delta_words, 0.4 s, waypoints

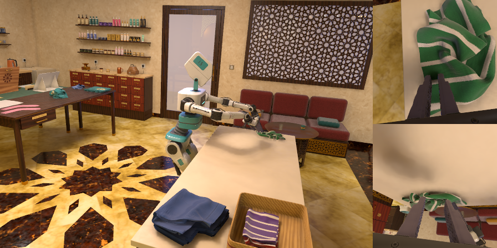R 670 748 2298, 59 64 49, -64 0 77, 40. L 795 840 2529, 46 88 -15, -32 0 -95, 14. Base. Camera 857, 1 30 95, 100 -5 0

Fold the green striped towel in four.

R down 1 tipaway 0 L right 26 down 2 near 9 tipaway 0 B500500500
